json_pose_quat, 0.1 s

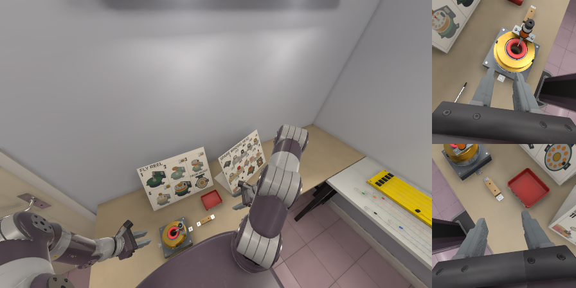R 281 -289 184, 29 53 -79, 88 -47 1, 59. L 325 169 175, 15 -57 -81, -96 -27 1, 34. Base. Camera 14 -40 947, 65 -33 -69, -45 -89 0
{"right": {"position": [0.281, -0.289, 0.184], "rotation": [0.162, -0.811, -0.489, -0.278], "gripper": 0.059}, "left": {"position": [0.325, 0.169, 0.175], "rotation": [0.191, 0.759, -0.573, 0.245], "gripper": 0.034}, "base": [0.000, 0.000, 0.000]}

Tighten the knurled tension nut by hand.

{"right": {"position": [0.280, -0.293, 0.183], "rotation": [0.160, -0.816, -0.479, -0.280]}, "left": {"position": [0.326, 0.169, 0.175]}}
